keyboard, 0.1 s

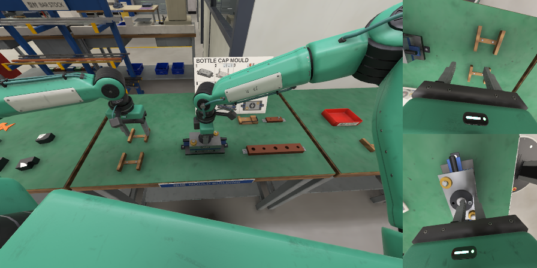R 17 453 353, 1 100 -1, 7 -1 -100, 20. L -255 407 348, -1 100 -1, -100 -1 -5, 67. Camera 544, 0 77 64, 100 0 0

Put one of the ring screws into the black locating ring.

R> z4
